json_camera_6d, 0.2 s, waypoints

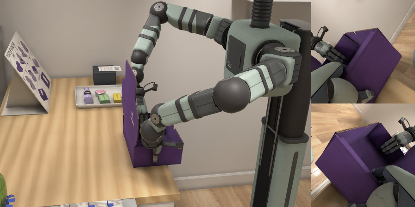R -54 88 1588, -3 91 40, 22 40 -89, 45, tips 13 18 105, 18 77 106, 3 74 105, -11 72 102. L -2 187 1360, -3 87 49, 0 49 -87, 3, tips 13 -35 104, 18 -52 104, 4 -50 104, -10 -49 100. Base. Camera 1530, 3 -92 -39
{"right": {"position": [-0.054, 0.088, 1.588], "rotation": [0.976, -0.060, 0.210, 0.216, 0.402, -0.890], "gripper": 0.045, "thumb": [0.013, 0.018, 0.105], "index": [0.018, 0.077, 0.106], "middle": [0.003, 0.074, 0.105], "ring": [-0.011, 0.072, 0.102]}, "left": {"position": [-0.002, 0.187, 1.360], "rotation": [1.000, 0.028, 0.011, -0.005, 0.488, -0.873], "gripper": 0.003, "thumb": [0.013, -0.035, 0.104], "index": [0.018, -0.052, 0.104], "middle": [0.004, -0.050, 0.104], "ring": [-0.010, -0.049, 0.100]}, "base": [0.000, 0.000, 0.000]}

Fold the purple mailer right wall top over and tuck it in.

{"right": {"position": [-0.055, 0.089, 1.591], "rotation": [0.976, -0.063, 0.209, 0.215, 0.431, -0.876], "gripper": 0.043, "thumb": [0.013, 0.022, 0.105], "index": [0.018, 0.078, 0.106], "middle": [0.002, 0.073, 0.105], "ring": [-0.011, 0.072, 0.102]}, "left": {"position": [-0.002, 0.190, 1.362], "rotation": [1.000, 0.027, 0.008, -0.006, 0.484, -0.875], "gripper": 0.000, "thumb": [0.008, -0.060, 0.091], "index": [0.017, -0.037, 0.098], "middle": [0.004, -0.044, 0.101], "ring": [-0.010, -0.048, 0.100]}, "base": [0.000, 0.000, 0.000]}
